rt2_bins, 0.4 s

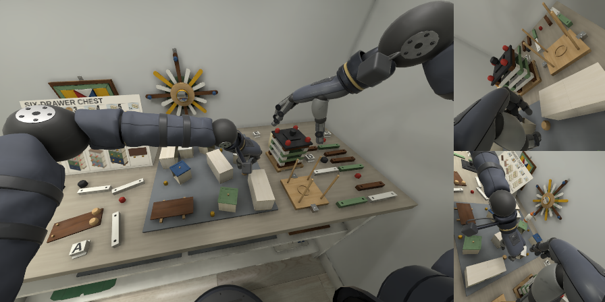R 421 -251 281, 0 0 -100, 82 58 0, 96, tips 15 -12 123, 21 106 124, 4 106 125, -13 107 122, -28 104 102. L 502 -159 86, 23 5 -97, -27 96 -1, 20, tips 15 -23 124, 16 -71 126, 6 -44 74, -10 -40 66, -21 -39 59. Base. Head -11 42. Camera 133 -17 498, 73 -14 -66, -18 -98 0

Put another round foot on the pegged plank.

0 128 128 128 128 128 128 0 128 128 128 128 128 128 128 128 128 128 128 128 128 128 128 129 122 122 131 127 129 203 128 128 128 128 128 128 128 128 128 128 128 128 128 128 128 128 128 128 128 128
